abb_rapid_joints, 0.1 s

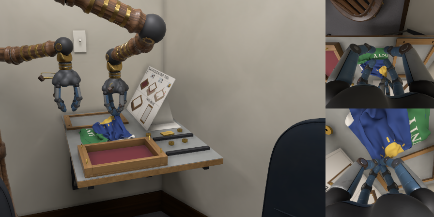R joints 63 69 -117 105 61 -71 -5, 577 -315 92, 1 0 -100, 55 84 0, 2, tips 0 -11 179, 13 0 180, 0 11 180, -11 2 179. L joints 12 45 -93 109 45 -101 -6, 411 -146 151, 1 0 -100, 15 99 0, 40, tips 0 30 179, 30 0 179, 0 -30 179, -30 0 179. Torso joints 504. Base. Camera -886 -980 587, 92 26 -29, 28 -96 1
T_ROB_R: MoveAbsJ [62.7,69.4,-116.7,104.6,61.3,-71.3,-5.0], vmax, fine, tool0;
T_ROB_R: g_MoveTo 2.5;
T_ROB_R: Set_thumb [0.0,-11.4,178.9];
T_ROB_R: Set_index [13.2,0.3,179.6];
T_ROB_R: Set_middle [-0.3,10.7,180.3];
T_ROB_R: Set_ring [-10.9,2.4,179.0];
T_ROB_L: MoveAbsJ [12.4,44.7,-92.7,108.6,45.3,-101.1,-5.8], vmax, fine, tool0;
T_ROB_L: g_MoveTo 39.9;
T_ROB_L: Set_thumb [0.0,29.9,179.1];
T_ROB_L: Set_index [29.9,0.0,178.8];
T_ROB_L: Set_middle [0.0,-29.6,179.2];
T_ROB_L: Set_ring [-30.1,0.0,179.0];
Set_torso [503.9];
Set_base [0.0,0.0,0.0];

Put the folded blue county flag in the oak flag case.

T_ROB_R: MoveAbsJ [63.6,70.3,-116.0,106.4,61.9,-72.4,-4.2], vmax, fine, tool0;
T_ROB_R: g_MoveTo 0.0;
T_ROB_R: Set_thumb [0.0,11.8,164.4];
T_ROB_R: Set_index [-20.7,0.2,155.4];
T_ROB_R: Set_middle [0.2,-23.1,154.7];
T_ROB_R: Set_ring [22.2,-0.2,155.5];
T_ROB_L: MoveAbsJ [14.0,44.2,-93.8,111.5,42.9,-99.7,-5.1], vmax, fine, tool0;
T_ROB_L: g_MoveTo 45.4;
T_ROB_L: Set_thumb [0.0,34.9,179.1];
T_ROB_L: Set_index [34.9,0.0,178.8];
T_ROB_L: Set_middle [0.0,-34.6,179.2];
T_ROB_L: Set_ring [-35.1,0.0,179.0];
